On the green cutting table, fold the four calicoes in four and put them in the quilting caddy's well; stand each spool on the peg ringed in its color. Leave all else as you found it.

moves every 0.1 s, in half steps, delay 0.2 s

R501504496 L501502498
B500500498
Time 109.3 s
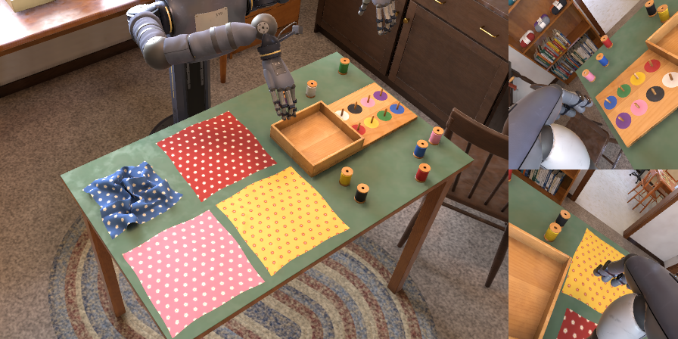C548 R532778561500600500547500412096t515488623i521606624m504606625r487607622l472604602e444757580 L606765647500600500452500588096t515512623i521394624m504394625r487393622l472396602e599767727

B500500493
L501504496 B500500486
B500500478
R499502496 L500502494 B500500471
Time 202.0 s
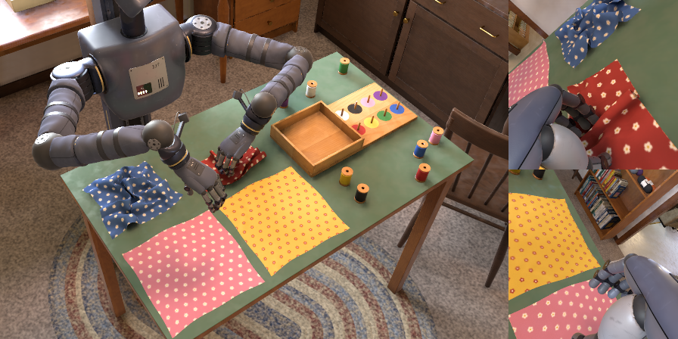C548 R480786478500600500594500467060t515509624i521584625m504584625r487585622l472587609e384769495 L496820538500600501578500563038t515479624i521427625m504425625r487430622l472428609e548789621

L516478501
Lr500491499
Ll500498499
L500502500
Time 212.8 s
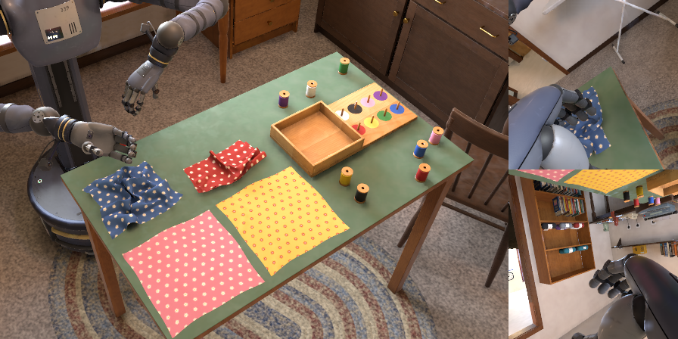C548 R428750471554466423579552533060t515509624i521584625m504584625r487585622l472587609e310758519 L430783561500600500576500565072t515497624i521410625m504410626r487409621l473408608e480756643

R478570484602544480500e500494500
R486540493588544477500e507488498 L503504499
R488528498580544477500e503484499
R492524506575544477500e500484500
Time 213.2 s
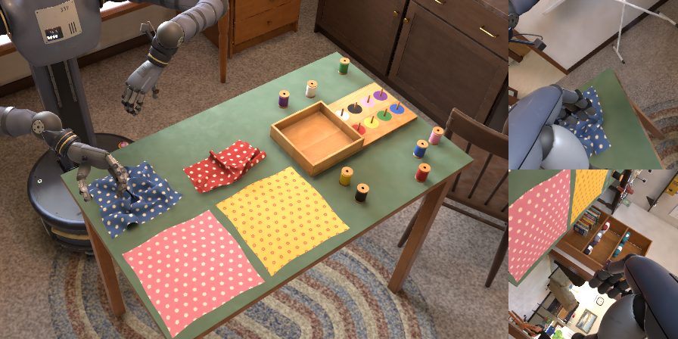C548 R420773466527534410594512532060t515509624i521584625m504584625r487585622l472587609e310759519 L430783561500600500576500565072t515497624i521410625m504410626r487409621l473408608e480756643

R492522510571542478500e498484499
R495518515566540480500e498488499
R498512518561538483500e498488499
R500510519555536487500e498482499
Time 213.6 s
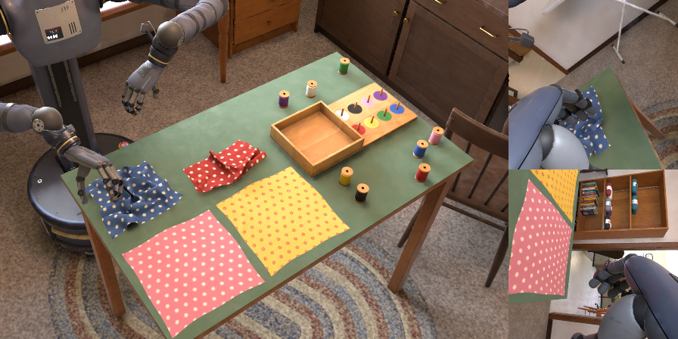C548 R417779468512571431599488505060t515509624i521584625m504584625r487585622l472587609e314756519 L430783561500600500576500565072t515497624i521410625m504410626r487409621l473408608e480756643

R500508519550534490500e494482500
R500506517544532490500e496488499
R502502518539528490500e494488498
R501502515534524493500e490488499
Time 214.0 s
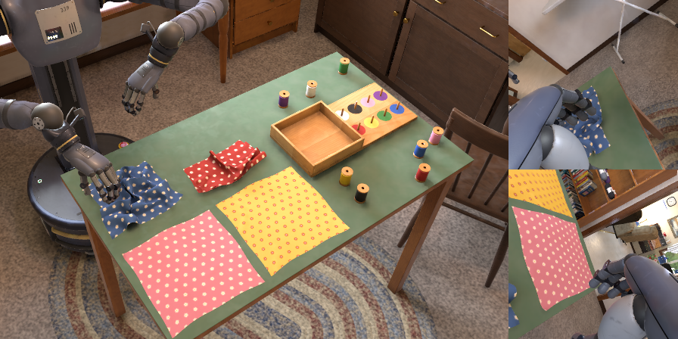C548 R416781475506594467593483468060t515509624i521584625m504584625r487585622l472587609e317754519 L430783561500600500576500565072t515497624i521410625m504410626r487409621l473408608e480756643

R502502511527520495500e491486497
R503502510522516497500
R502502507517512500500
R503500503511508499500
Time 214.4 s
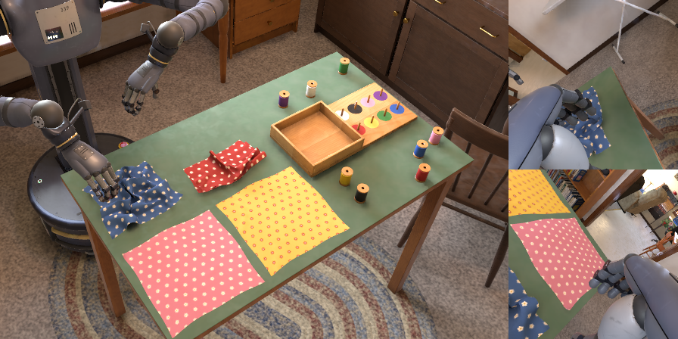C548 R416781479507599487586487451060t515509624i521584625m504584625r487585622l472587609e319753520 L430783561500600500576500565072t515497624i521410625m504410626r487409621l473408608e480756643

hold
R503504497503500499500
hold
R501504496
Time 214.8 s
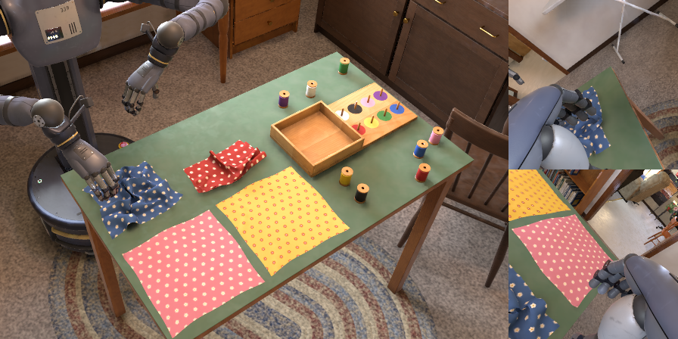C548 R416781481507600495583491445060t515509624i521584625m504584625r487585622l472587609e320753520 L430783561500600500576500565072t515497624i521410625m504410626r487409621l473408608e480756643

hold
R503504497t500508500i500493500m500493500r500494500l500494500 L501504496500496500500t500493500i500507500m500506500r500507500l500507501
R504510495499500502500t500513500i500488500m500488500r500488500l500489500 L501508490500486500500t500488500i500513500m500512500r500513500l500512501
R504516495501500503500t500513500i500488500m500488500r500488500l500490500 L501512484500476500500t500488500i500512500m500512500r500513500l500511500
R504524493t500510500i500488500m500488500r500487500l500490500 L501516479500472500500t500489500i500512500m500512500r500512500l500506499
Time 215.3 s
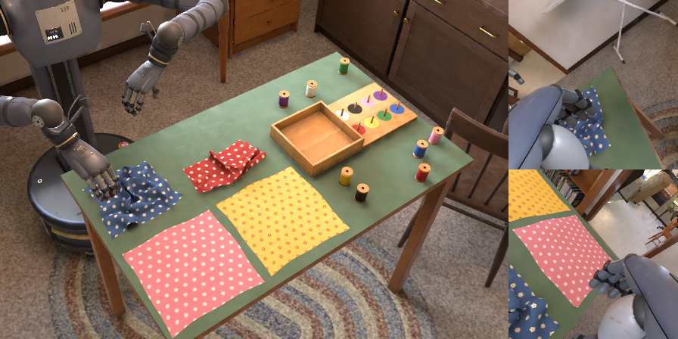C548 R416781481508600495583491445057t515510624i521583625m504583625r487584622l473585610e319753520 L430783561500600500575500566070t515496624i521412625m504411626r487410621l473410609e480756643

R504530493501500503500t500509500i500488500m500488500r500487500l500489500 L500520475500472500500t500490500i500512500m500513499r500512500l499508499
R505536491501500503500t500508500i500490500m500493500r500492500l500489500 L498526468500472500500t500491500i500512500m500513500r500512500l500511500
R505538491t500508500m500495500r500494499l500495500 L500530462500472500500t500490500i500511500m500512500r500512500l500511500
R505542491501500503500t500503499i500497499m500498499l500496500 L498534461500472500500t500490500i500505500m500505500r500505500l500505500e497496490
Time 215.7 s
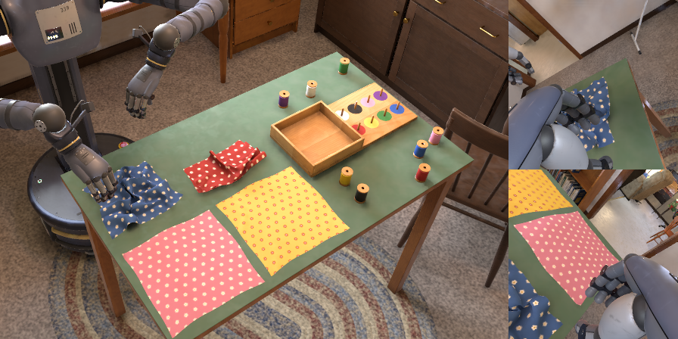C548 R416785481506600496583493445027t515525624i521567626m504566626r487567622l472571610e320755520 L430785557500600501561500579038t515481624i521428625m504427626r487427621l473423609e480756643

R505542491t500499500i500499500m500498500r500498500 L498536463498472499500t500498500r500504500l500506500e497494490
R506540494501500503500t500502500i500498500m500499500 L500536464498472499500t501491497i500507498m500504498
R504544493t501514496i500493498m500496499 L501536466500472500500t500496500i500502500m500502500
R507540492502500501500t500503500i501500500m500499500 L501536466500472500500t501491498i500504499m500502499
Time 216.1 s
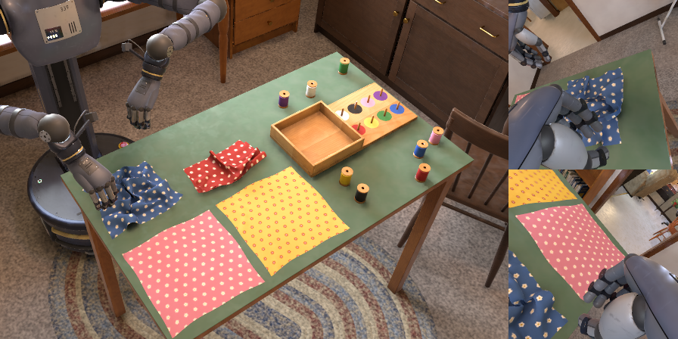C548 R416793480504600497583495445015t515531624i521560625m504562625r487561621l472564610e322758520 L429792550500600501543500590018t515471625i521438625m504437625r487437621l472434609e479756639

R504542493t500506498i500497499m500497499 L498540470500474500500t499503501i500498501m500500501
R504542495501500503500t499494502i500504501m500501500 L499542472498472499500t500498500i500501500m500501500
R504542493t499496502m500501501 L501542473498472499500t501490497i500506498m500503499
R504544493501500503500m500502501 L502544475500472500500t499500500i501500500m500501500
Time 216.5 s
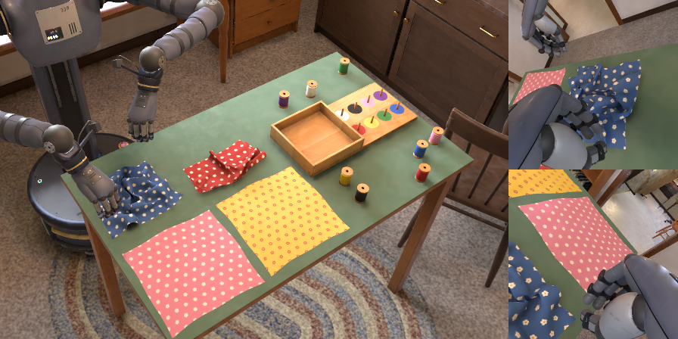C548 R417802479503600498583496445006t516537623i521557625m504559625r487561622l472563610e323762521 L429799544500600501524499597009t516464623i521442625m504440625r487439621l472437609e477759634

R504544495e486504497 L501546477500472500500t499504501i500497501m500499501
R504542495501500503500 L500546481500472500500m500498501
R504542495 L500548483500472500500
R504544495501500503500 L501548485500472500500i500499500
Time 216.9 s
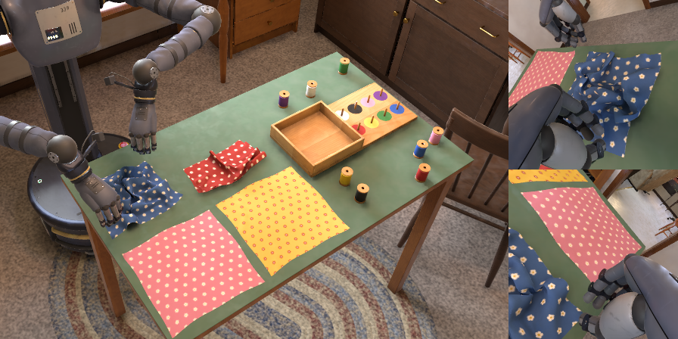C548 R417809479502600498583498444012t515533625i521560625m504560625r487561622l472563610e324765521 L429807539500600500506500600004t516462623i521443624m504441625r487439621l472437609e474763629

R504540495 L499546489500476500500e492514491
R504534495502500501500 L501540492501484498500
R504528495 L501534496
R504522495 L501526498500498500500
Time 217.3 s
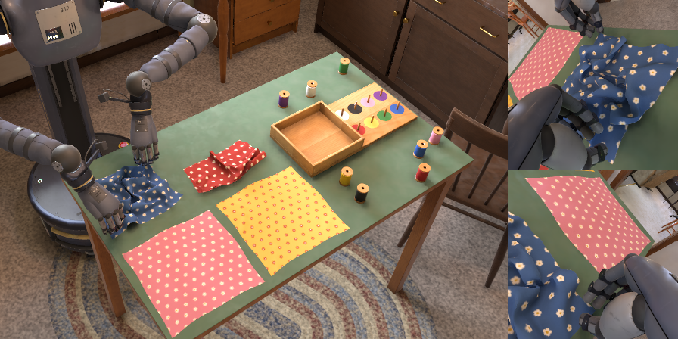C548 R417818479500600499583499444012t515533625i521560625m504561625r487561622l472563610e326768522 L429817536499600500484500599012t515467624i521440625m504440625r487439621l472437609e472768626

R504516495 L503518497
hold
hold
hold
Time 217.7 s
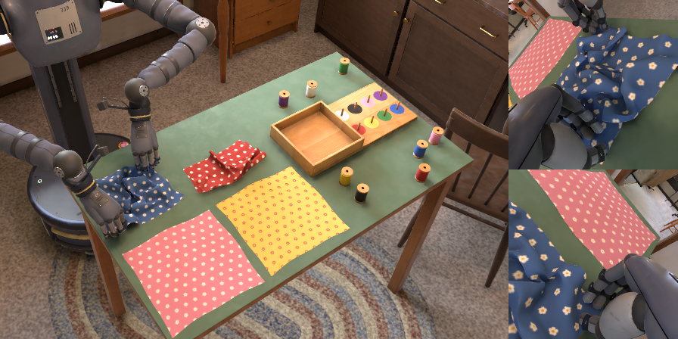C548 R417822478500600500583500444012t515533625i521560625m504561625r487561622l472563610e326770523 L429822536500600500480500598012t515467624i521440625m504440625r487439621l472437609e471770625

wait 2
R504504493 L501504496
hold
R504504493
L501504496
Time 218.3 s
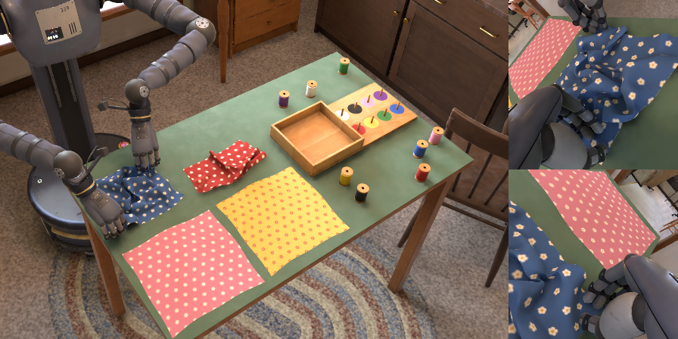C548 R417823478500600500583500444012t515533625i521560625m504561625r487561622l472563610e326770523 L429823536500600500480500598012t515467624i521440625m504440625r487439621l472437609e471770625

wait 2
R501506496 L501506498
L501508498
R502506494 L501508498
R504506495 L501508496
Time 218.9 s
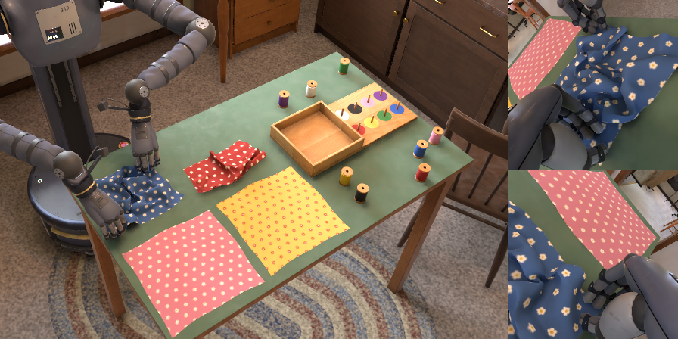C548 R417823478500600500583500444012t515533625i521560625m504561625r487561622l472563610e327770523 L429823535500600500480500598012t515467624i521440625m504440625r487439621l472437609e470771625

L503510497
R504506495
R504508495 L502510501
L502510505
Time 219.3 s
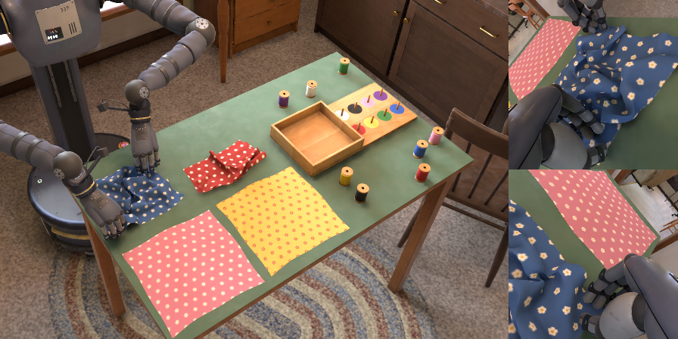C548 R417823478500600500583500444012t515533625i521560625m504561625r487561622l472563610e327771523 L429823535500600500481500598012t515467624i521440625m504440625r487439621l472437609e470771625

L505512510m500499500
R504508495 L506510515
L506510519t500500501
Rt501500500 L507510523i501500501
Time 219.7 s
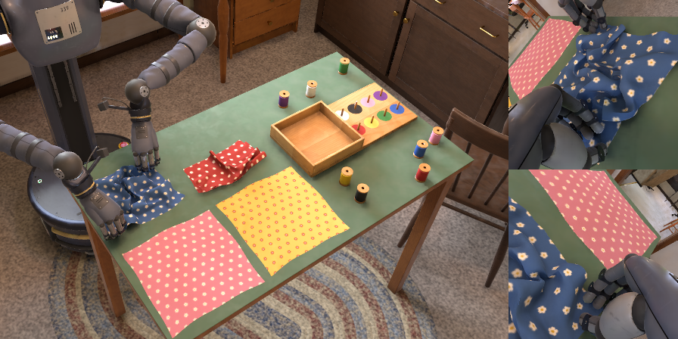C548 R417823478500600500583500444012t515533625i521560625m504561625r487561622l472563610e327771523 L429823537500600499481501598012t515466624i521440625m504440625r487439621l472437609e471771626

L508510526t500501501
L508510526
L506512525t500502500
L508512526i500501499
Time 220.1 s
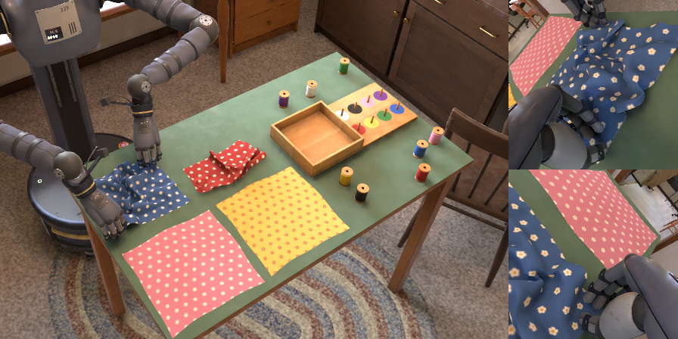C548 R417823478500600500583500444012t515533625i521560625m504561625r487561622l472563610e327771523 L430823542500600499481501598012t515466625i522439626m504439625r487439621l472437609e473771630

L508512526i499501499
L508510526
L506510525t500501500
Rt501500499 L506510525
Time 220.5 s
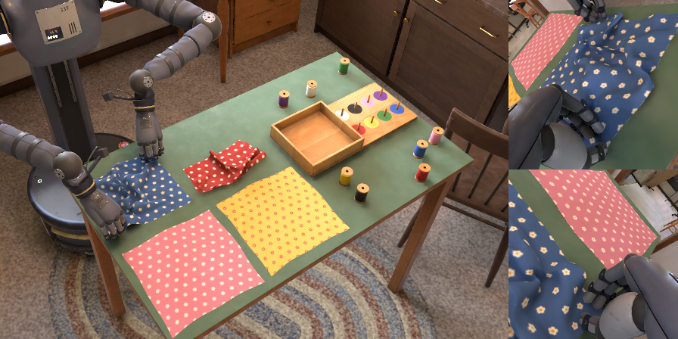C548 R417823478500600500583500444012t515533625i521560625m504561625r487561622l472563610e327771523 L430823547500600499481501598012t515466624i522440625m504439625r487439621l472437609e475771635

L506510525
L508512526t500502501
R504508495t501499500 L507512523
Rt500502500i500499500m500499500r500494500l500494500 L507512522t500503501
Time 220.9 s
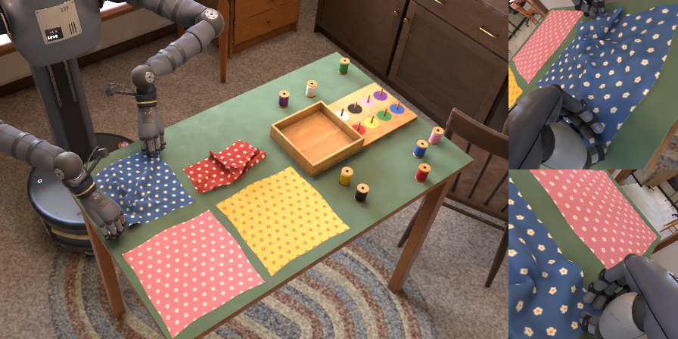C548 R417823478500600500583500444012t515533624i521560625m504560625r487561622l472563610e327771523 L431823553500600499480501598011t515466624i521440625m504439625r487439621l472437609e477771639

Rt500507498i500497499m500498499 L507510517t499504501
Rt501512496i500494498m500497498 L506510513t499505501
Rt501509497m500497499
Rt500504499i500498500 Lt498505501
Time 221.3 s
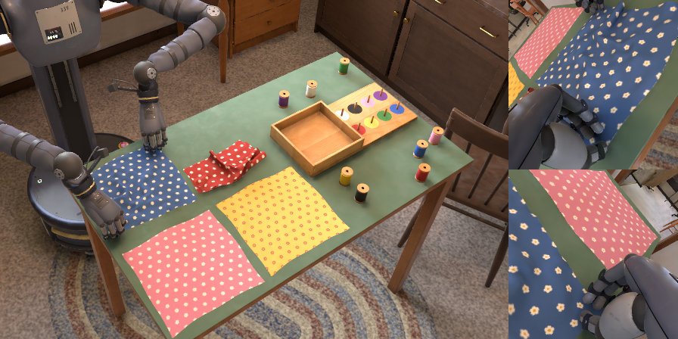C548 R417824478500600500583500444006t516537623i521558624m504559625r487556622l472558610e327771523 L432823557500600499480501598010t516465624i521440625m504439625r487439621l472437609e478771643

Rt499491504i500506502m500503502r500502500l500502500 L502512501
Ri500507502r500506500l500506500 Lt498505501
Ri500507502r500505500l500505500
R504502493 L504506501t499506501
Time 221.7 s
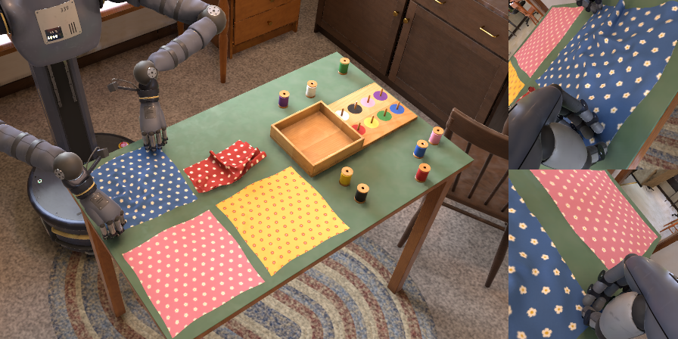C548 R417824478500600500583500444003t515539623i521557624m504558625r487556622l472558610e327771523 L432823557500600499480501598011t515465624i521440625m504439625r487439621l472437609e478771644

R504496495499502502500t500496501i500503501 L506496500502496501500
R503486499500504500500t500496501 L512484496
R501474503500506500500t500498500i500499500 L518470489500496500500t500499500
R496468511500506500500t500500499 L526464479501494498500t501497499
